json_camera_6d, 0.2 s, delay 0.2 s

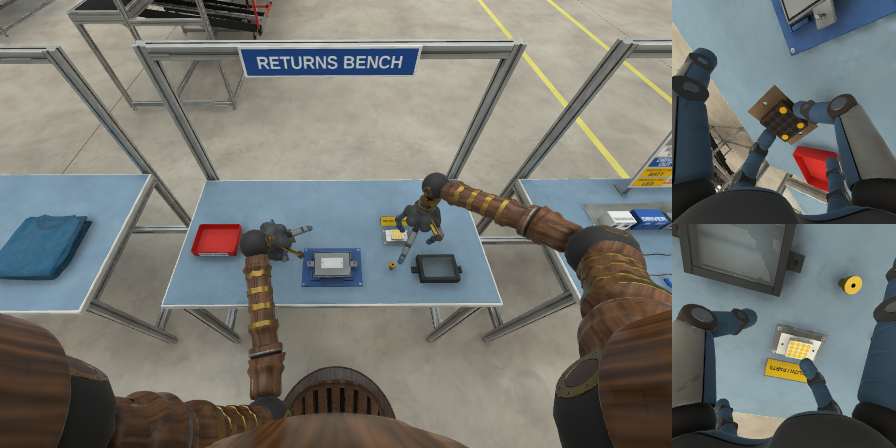R 310 41 1080, 0 56 83, -86 -41 29, 88, tips 0 -61 179, 146 0 157, 0 47 179, -146 0 157. L -206 60 1030, 6 2 100, 38 92 -4, 41, tips 0 30 178, 115 0 177, 0 -31 178, -117 0 176. Base. Camera 1025, 0 -56 -83
{"right": {"position": [0.310, 0.041, 1.080], "rotation": [-0.504, 0.714, -0.486, -0.863, -0.415, 0.287], "gripper": 0.088, "thumb": [0.000, -0.061, 0.179], "index": [0.146, 0.000, 0.157], "middle": [0.000, 0.047, 0.179], "ring": [-0.146, 0.000, 0.157]}, "left": {"position": [-0.206, 0.060, 1.030], "rotation": [0.923, -0.382, -0.045, 0.381, 0.924, -0.036], "gripper": 0.041, "thumb": [0.000, 0.030, 0.178], "index": [0.115, 0.000, 0.177], "middle": [0.000, -0.031, 0.178], "ring": [-0.117, 0.000, 0.176]}, "base": [0.000, 0.000, 0.000]}

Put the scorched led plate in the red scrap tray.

{"right": {"position": [0.296, 0.029, 1.091], "rotation": [-0.735, 0.562, -0.379, -0.678, -0.608, 0.413], "gripper": 0.072, "thumb": [0.000, -0.049, 0.179], "index": [0.146, 0.000, 0.158], "middle": [0.000, 0.041, 0.178], "ring": [-0.146, 0.000, 0.158]}, "left": {"position": [-0.303, 0.041, 1.044], "rotation": [0.836, -0.548, 0.034, 0.548, 0.836, 0.030], "gripper": 0.027, "thumb": [0.000, 0.024, 0.176], "index": [0.116, 0.000, 0.177], "middle": [0.000, -0.020, 0.174], "ring": [-0.116, 0.000, 0.177]}, "base": [0.000, 0.000, 0.000]}
